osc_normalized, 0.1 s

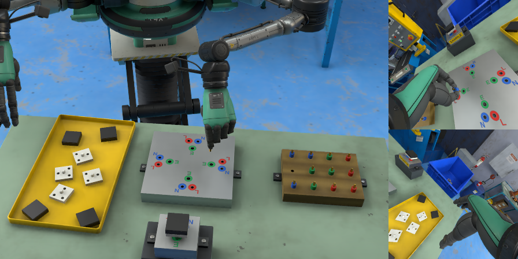R 539 -344 272, 0 0 -100, 100 0 0, 96, tips 15 -12 123, 21 106 124, 4 106 125, -13 107 122, -28 104 102. L 550 89 106, 0 0 -100, -100 6 0, 1, tips 15 -35 124, 16 -57 125, 7 -44 63, -10 -42 56, -22 -41 52. Base. Camera 1456 -86 997, -73 11 -68, 15 99 0

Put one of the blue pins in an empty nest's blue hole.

[0.000, 0.000, 0.000, 0.000, 0.000, 0.000, -1.00, 0.000, 0.000, 0.000, 0.000, 0.000, 0.000, 0.000, 0.000, 0.000, 0.000, 0.000, 0.000, 0.000, 0.000, 0.000, -0.038, -0.138, -0.005, 0.004, -0.002, -0.019, 1.00, 0.000, 0.000, 0.000, 0.000, 0.000, 0.000, 0.000, 0.000, 0.000, 0.000, 0.000, 0.000, 0.000, 0.000, 0.000, 0.000, 0.000, 0.000]
